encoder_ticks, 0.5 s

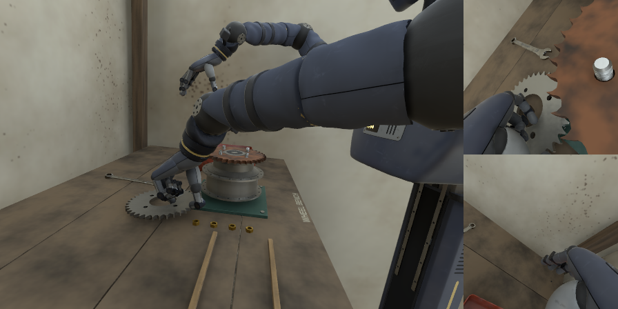R joints -24 135 28 103 98 -53 56, 564 -319 251, 0 0 -100, 98 -21 0, 96, tips 15 -12 123, 21 106 124, 4 106 125, -13 107 122, -28 104 102. L joints 90 28 -102 91 74 -53 33, 580 47 10, -11 8 -99, -80 59 14, 25, tips 17 -19 107, 16 -75 107, 6 -45 63, -10 -43 56, -22 -41 51. Torso joints 638. Base. Camera 546 513 246, -13 -96 -23, -99 11 8
1770,3584,2369,3225,3166,1445,2681,96,15,-12,123,21,106,124,4,106,125,-13,107,122,-28,104,102,3070,2370,888,3083,2887,1450,2427,25,17,-19,107,16,-75,107,6,-45,63,-10,-43,56,-22,-41,51,638,0,0,2048

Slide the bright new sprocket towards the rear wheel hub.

1770,3584,2369,3226,3166,1445,2681,96,15,-12,123,21,106,124,4,106,125,-13,107,122,-28,104,102,3069,2373,889,3086,2886,1453,2428,32,16,-15,107,15,-78,107,6,-44,68,-10,-42,59,-22,-40,53,638,0,0,2048
